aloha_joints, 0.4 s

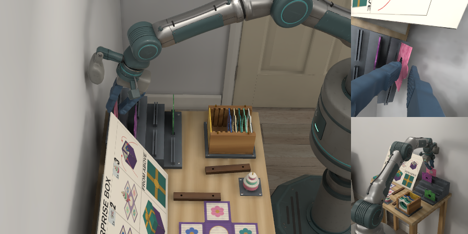R joints -19 53 53 -7 53 108, 806 243 1005, 37 3 -93, 93 6 37, 18. Torso joints 158. Camera 576 1346 2122, 3 -69 -72, -100 -7 2
[-0.332, 0.920, 0.917, -0.117, 0.933, 1.887, 0.20, 0.158]

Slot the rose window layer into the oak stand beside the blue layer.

[-0.334, 0.917, 0.938, -0.123, 0.912, 1.893, 0.00, 0.158]
